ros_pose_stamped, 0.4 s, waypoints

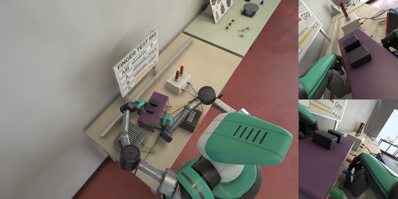R 491 8 33, 42 -9 -90, 47 -83 30, 0, tips 17 36 105, 18 57 108, 7 45 63, -10 43 56, -22 42 51. L 619 83 61, -14 -9 -99, -48 88 -1, 11, tips 15 -29 106, 17 -66 108, 7 -44 74, -10 -40 66, -21 -39 60. Base. Camera 73 375 1185, 45 -29 -85, -60 -80 -5
right_pose: {position: {x: 0.4908, y: 0.0080, z: 0.0333}, orientation: {x: 0.937, y: 0.271, z: 0.193, w: 0.106}}
right_gripper: {position: 0.0004}
right_thumb: {thumb_x: 0.0167, thumb_y: 0.0356, thumb_z: 0.1055}
right_index: {index_x: 0.0185, index_y: 0.0571, index_z: 0.1077}
right_middle: {middle_x: 0.0066, middle_y: 0.0448, middle_z: 0.0630}
right_ring: {ring_x: -0.0100, ring_y: 0.0428, ring_z: 0.0560}
right_little: {little_x: -0.0219, little_y: 0.0422, little_z: 0.0510}
left_pose: {position: {x: 0.6188, y: 0.0830, z: 0.0606}, orientation: {x: 0.246, y: -0.966, z: 0.027, w: 0.080}}
left_gripper: {position: 0.0112}
left_thumb: {thumb_x: 0.0151, thumb_y: -0.0288, thumb_z: 0.1064}
left_index: {index_x: 0.0173, index_y: -0.0663, index_z: 0.1076}
left_middle: {middle_x: 0.0066, middle_y: -0.0437, middle_z: 0.0743}
left_ring: {ring_x: -0.0098, ring_y: -0.0403, ring_z: 0.0661}
left_little: {little_x: -0.0214, little_y: -0.0390, little_z: 0.0596}
base: {forward: 0.0000, left: 0.0000, turn_left: 0.000}

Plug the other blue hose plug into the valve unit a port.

right_pose: {position: {x: 0.5008, y: 0.0197, z: 0.0335}, orientation: {x: 0.948, y: 0.264, z: 0.176, w: 0.016}}
right_gripper: {position: 0.0000}
right_thumb: {thumb_x: 0.0206, thumb_y: 0.0588, thumb_z: 0.0910}
right_index: {index_x: 0.0235, index_y: 0.0341, index_z: 0.0917}
right_ring: {ring_x: -0.0101, ring_y: 0.0431, ring_z: 0.0559}
right_little: {little_x: -0.0213, little_y: 0.0415, little_z: 0.0515}
left_pose: {position: {x: 0.6123, y: 0.0787, z: 0.0594}, orientation: {x: 0.245, y: -0.966, z: 0.027, w: 0.082}}
left_gripper: {position: 0.0107}
left_thumb: {thumb_x: 0.0200, thumb_y: -0.0288, thumb_z: 0.1065}
left_index: {index_x: 0.0168, index_y: -0.0661, index_z: 0.1081}
left_middle: {middle_x: 0.0066, middle_y: -0.0438, middle_z: 0.0735}
left_ring: {ring_x: -0.0099, ring_y: -0.0405, ring_z: 0.0655}
left_little: {little_x: -0.0210, little_y: -0.0391, little_z: 0.0588}
